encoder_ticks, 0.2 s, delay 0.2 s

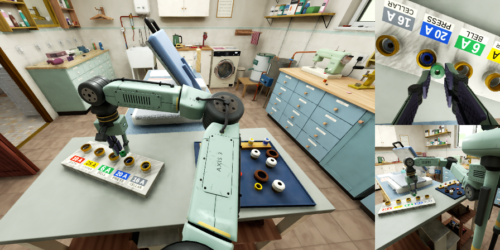R joints 22 110 -80 103 112 -95 84, 621 256 99, 0 -1 -100, 0 100 -1, 23. Torso joints 579. Base. Camera 243 -1 503, 80 -1 -60, -1 -100 0
2299,3295,1136,3225,3318,968,3004,23,579,0,0,2048

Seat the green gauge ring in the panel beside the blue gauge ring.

2203,3287,1099,3141,3293,976,3008,17,579,0,0,2048
